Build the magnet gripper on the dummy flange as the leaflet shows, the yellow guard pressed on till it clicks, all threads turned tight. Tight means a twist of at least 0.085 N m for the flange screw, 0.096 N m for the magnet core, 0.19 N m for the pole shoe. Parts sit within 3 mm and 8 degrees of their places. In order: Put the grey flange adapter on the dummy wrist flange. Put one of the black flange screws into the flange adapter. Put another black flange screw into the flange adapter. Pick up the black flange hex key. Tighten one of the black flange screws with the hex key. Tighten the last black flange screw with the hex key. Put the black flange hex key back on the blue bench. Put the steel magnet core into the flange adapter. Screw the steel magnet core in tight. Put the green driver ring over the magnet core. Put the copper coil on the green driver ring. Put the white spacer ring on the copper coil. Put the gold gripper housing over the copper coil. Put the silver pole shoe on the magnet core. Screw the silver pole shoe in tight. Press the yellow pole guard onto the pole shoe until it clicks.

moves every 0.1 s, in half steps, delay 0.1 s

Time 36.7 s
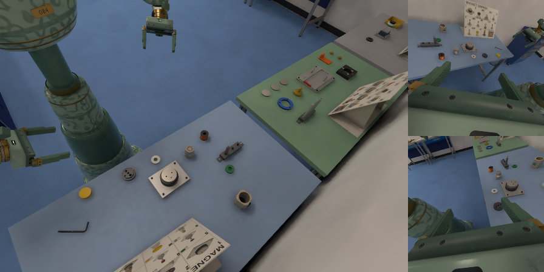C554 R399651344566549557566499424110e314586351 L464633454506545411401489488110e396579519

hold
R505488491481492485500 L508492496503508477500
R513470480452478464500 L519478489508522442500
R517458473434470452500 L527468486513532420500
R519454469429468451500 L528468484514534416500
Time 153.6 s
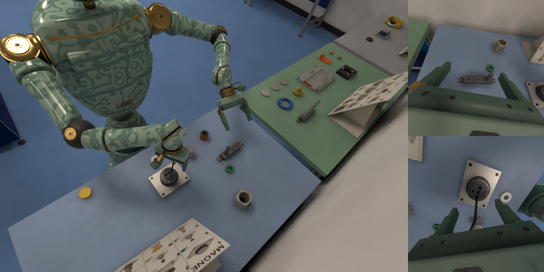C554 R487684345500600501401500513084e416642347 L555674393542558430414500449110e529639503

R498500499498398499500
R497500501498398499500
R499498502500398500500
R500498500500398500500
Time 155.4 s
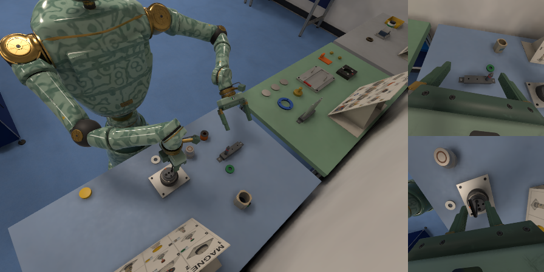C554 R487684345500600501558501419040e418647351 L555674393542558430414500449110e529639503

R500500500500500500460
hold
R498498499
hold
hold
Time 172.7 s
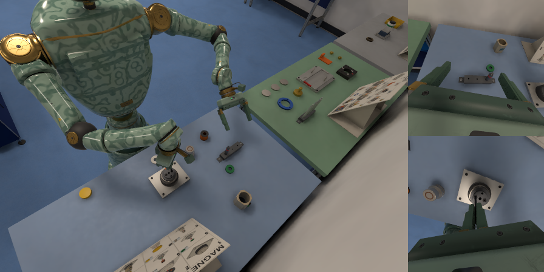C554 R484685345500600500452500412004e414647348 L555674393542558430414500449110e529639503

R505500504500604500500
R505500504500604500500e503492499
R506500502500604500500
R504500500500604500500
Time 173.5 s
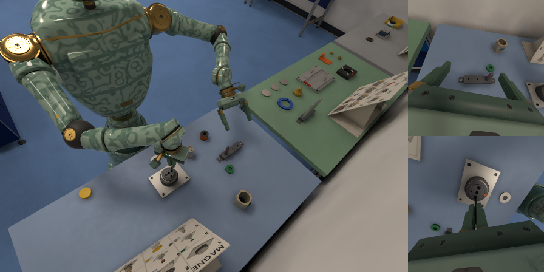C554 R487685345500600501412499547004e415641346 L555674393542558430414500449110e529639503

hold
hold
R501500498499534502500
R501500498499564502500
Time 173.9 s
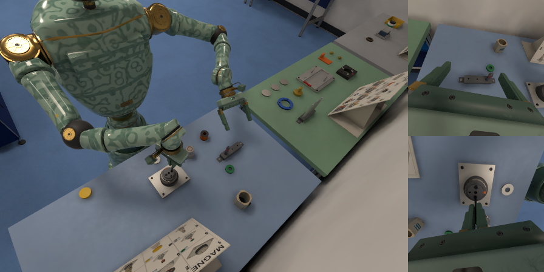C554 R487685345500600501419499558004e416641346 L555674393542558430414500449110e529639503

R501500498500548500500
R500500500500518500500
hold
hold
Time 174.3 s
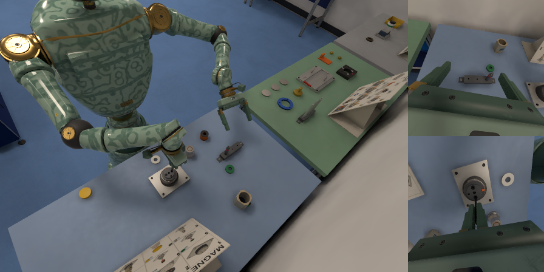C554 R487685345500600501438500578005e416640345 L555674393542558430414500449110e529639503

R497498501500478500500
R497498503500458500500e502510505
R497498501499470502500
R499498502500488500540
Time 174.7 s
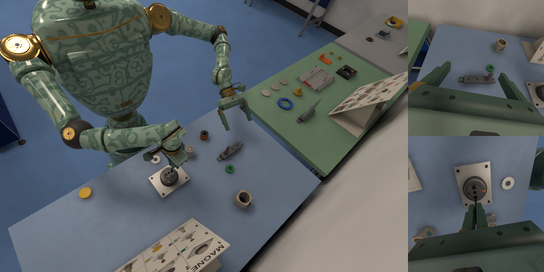C554 R487685345500600501425499566004e416641346 L555674393542558430414500449110e529639503

R500498500500498500540
R498498499500500500534
hold
hold
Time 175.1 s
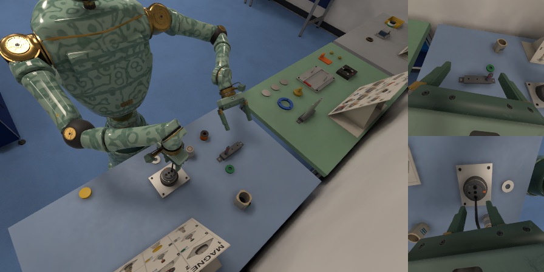C554 R487684345500600501423499564050e416641346 L555674393542558430414500449110e529639503

hold
R500484500
R500464500
R499442502499502497500
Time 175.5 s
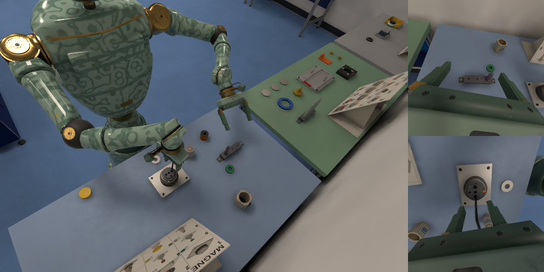C554 R487681345500600501423499564050e416639345 L555674393542558430414500449110e529639503

R497430501496508494500
R497438501486524480500
R495458502478540466497
R487474506478548456500e447526470
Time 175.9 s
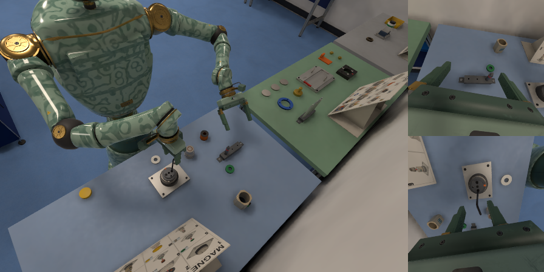C554 R487668345514598489437517575047e411635339 L555674393542558430414500449110e529639503

R484482509480548452500e445538477
R483492511483546449500
R483504511488544446500
R484512509491542445500
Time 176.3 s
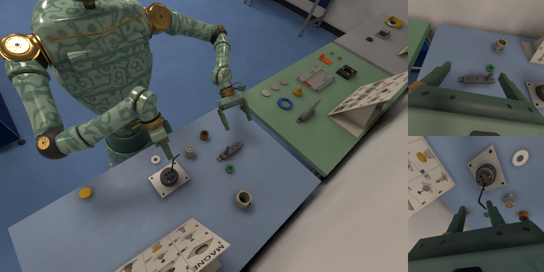C554 R483666347542584466479545587047e399644336 L555674393542558430414500449110e529639503

R486518508494540442497
R492520505495536438500
R492522504498532437500
R494524504501528434500
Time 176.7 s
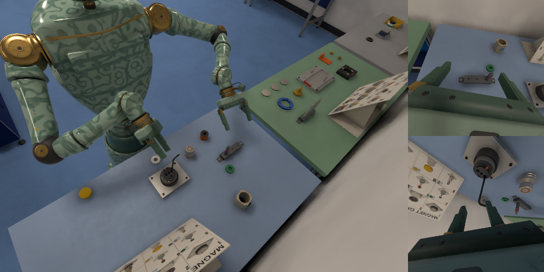C554 R481671348563558449526547585044e388659340 L555674393542558430414500449110e529639503

R495524502502524432497e448550525
R495522502503520430500e453542523
R496524500503516430500e458540527
R497526501505512429500e465538532
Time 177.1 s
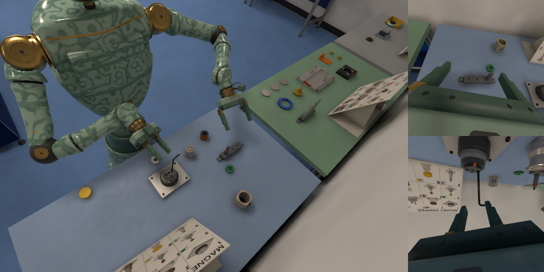C554 R480675349575523438558522578041e377669345 L555674393542558430414500449110e529639503

R497524503504506433500e473532533
R497516503501502458500
hold
hold
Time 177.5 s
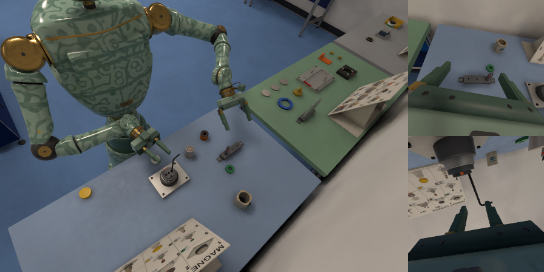C554 R479679349577500436564500577041e374674350 L555674393542558430414500449110e528639503

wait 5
R500500500
hold
hold
R515500493496496505488
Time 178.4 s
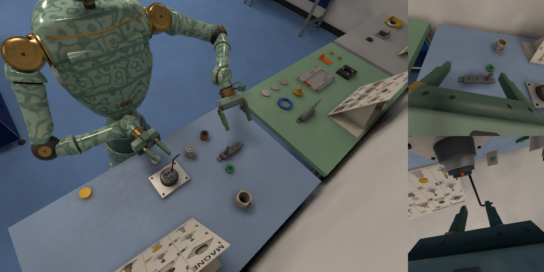C554 R479679349577500436564501577041e374674350 L555674393542558430414500449110e528639503

R531502486489494511481
R532502484489496511500
R528500487490496509500
R521500489
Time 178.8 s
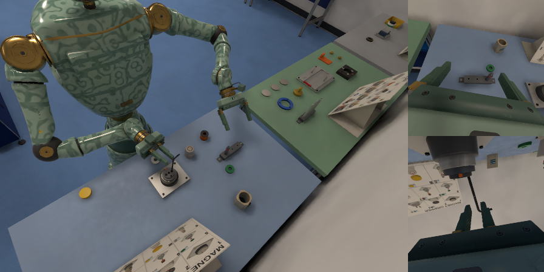C554 R486679346579501439561511578022e378671348 L555674393542558430414500449110e529639503

R512500490
R507498494
hold
hold
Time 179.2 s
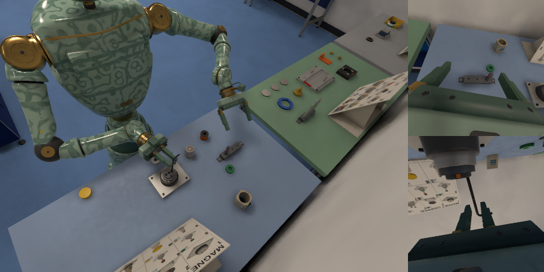C554 R488679344579501439561512579022e380670347 L555674393542558430414500449110e528639503

R497500501500500500478
hold
R500500500
hold
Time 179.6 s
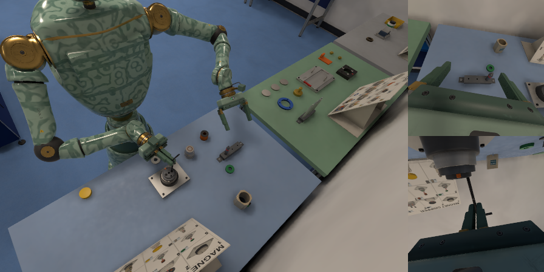C554 R488680344579501439561512579005e380670347 L554674393542558430414500449110e528639503

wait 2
R500486500e504492491
R493474495500500504500
R466474470507500520500
R435478446512498537500e438450444
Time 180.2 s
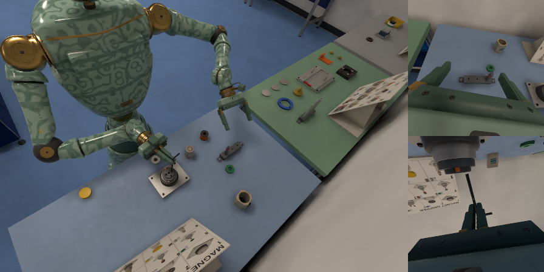C554 R487676343579505439560513579005e377667343 L555674393542558430414500449110e529639503

R416486434515496546500e422428434
R409496429516496549500e418416439
R410504428515494551500
R407510429517492551500
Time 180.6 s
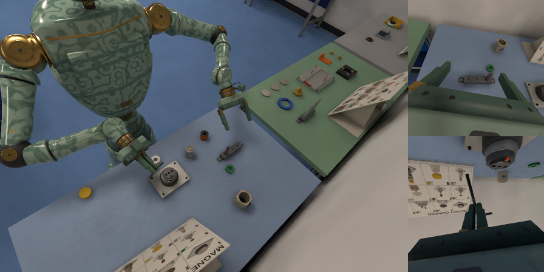C554 R468674329574537444551523583005e359650331 L554674393542558430414500449110e529639503

R405516428520492550500
R405522430520490548500
R405526430520488548500
R406530432520488548500
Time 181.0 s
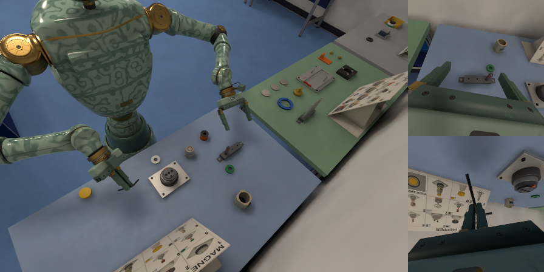C554 R448678314558569456535528589005e343633327 L554674393542558430414500449110e529639503

R406538432523488547500
R407544435523486547500
R409552436524484545500
R413562442524484543500
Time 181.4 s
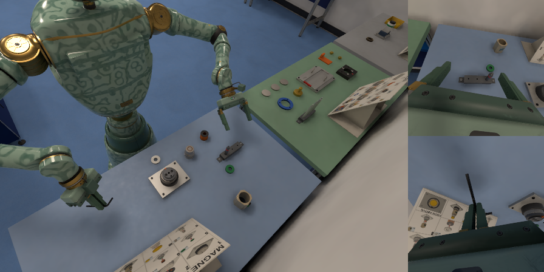C554 R428687299534591475516521596005e339627327 L554674393542558430414500449110e529639503

R421572449525484541500e534504489
R432574459525484541500
R451560471518488530500
R470544484512492519500
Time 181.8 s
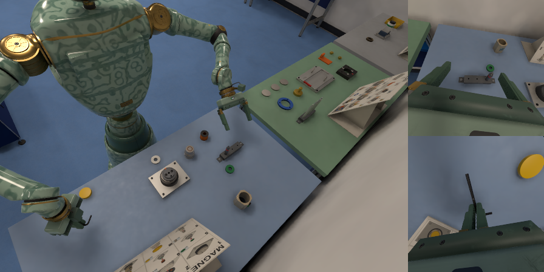C554 R411702289507600496500504600005e348630325 L555674393542558430414500449110e529639503

R486522492505496510500
hold
hold
hold
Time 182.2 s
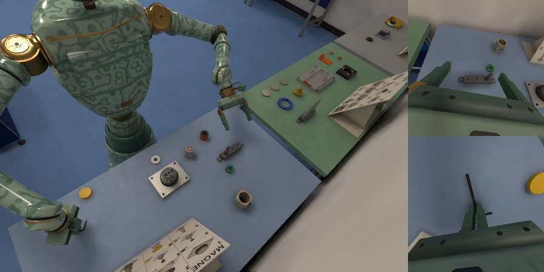C554 R409707288501600500498500600005e350631325 L555674393542558430414500449110e529639503

hold
R497512501
R497526503
R499524502
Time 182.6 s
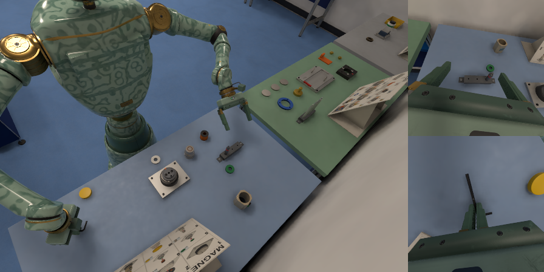C554 R408710288500600500498500600005e350632325 L555674393542558430414500449110e529639503

R500514500
R499506502
R499502502
hold
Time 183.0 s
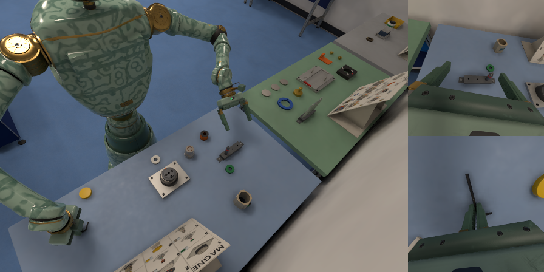C554 R408712288501600500498500600005e351633325 L555674393542558430414500449110e529639503

hold
R500498500502498501519
hold
R500500500500500500500
hold
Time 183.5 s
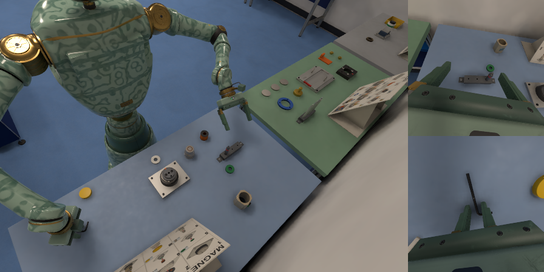C554 R408712288500600501497499600024e351633325 L555674393542558430414500449110e529639503

hold
hold
R499486502 L497512486513494516491
R502472501499496497507 L489524472529488532482
R507462498494480493500 L483528466536486539500
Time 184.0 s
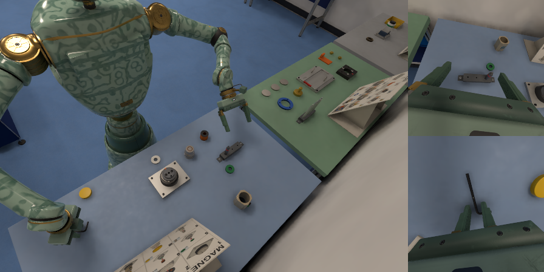C554 R409709288501600500496500600031e350632325 L554677390537569438417495444092e530641495

R513456500486458491511 L480524467537486537491
R518456503480438486500 L480522469538484536500
R525462503471426485512 L482522470539482534491
R525466503466422487500 L482522470539482532500
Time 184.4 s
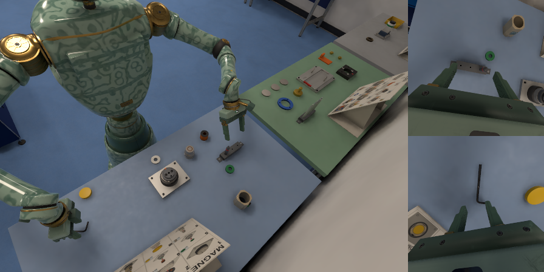C554 R413700288513598488455517588054e343630327 L550682383521591465427491432074e532641472

R525464503463420490511 L481520471541482533491
R527462502460422493500 L481518471542480531500
R526462504457424495511e470490510 L482516474540482526500
R525462503453426499500e473488509 L490510486525490514500
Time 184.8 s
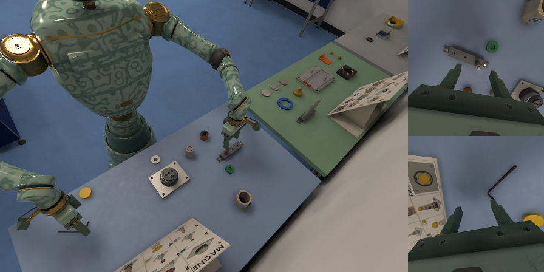C554 R419692288531591472417540539076e335628329 L547687376501600496439498421065e528636447

R525462503448430502512 L497502497
R526460505445432505500
R526460505444434507511
R525460503441438510500
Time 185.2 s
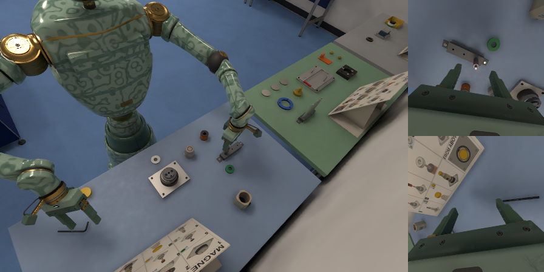C554 R424684289546578457411539474099e330627331 L546687376500600500440500420065e527635444

R525460503437442513511
R524460505435446514500
R523462507437452515500
R513476505460470509500
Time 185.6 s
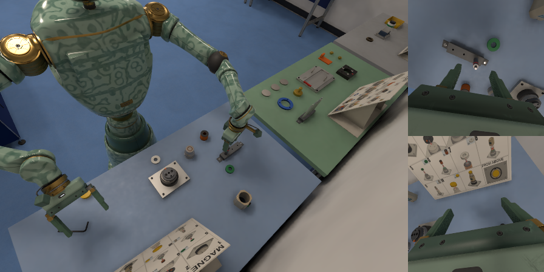C554 R430675290559560446430505429110e328627332 L546687376500600500440500420065e527635444

R504492501487490501500
hold
hold
L499498502
hold
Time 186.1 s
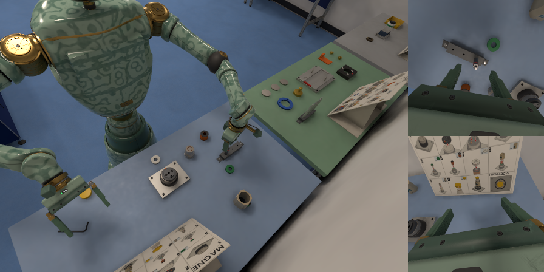C554 R430674290561557445433500425110e327627333 L546687376500600500440500420065e527635445

hold
L499510502500500500490
L497524501500500500471
L497540501
L497550501
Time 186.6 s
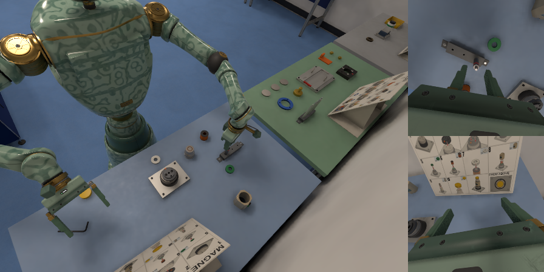C554 R430674290561557445433500426110e327627333 L546691376500600500440500420036e526638444

L499548502
L499534502
L497516501
L500504500
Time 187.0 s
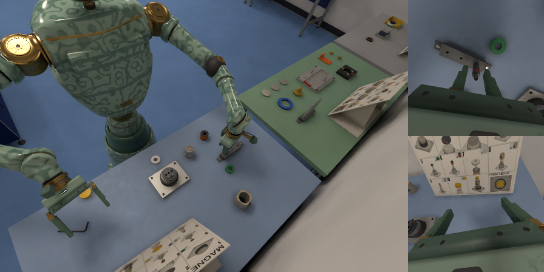C554 R430674290561557445433500426110e327627333 L546700376500600500440500420036e524642444

hold
L500500500500500500464
hold
hold
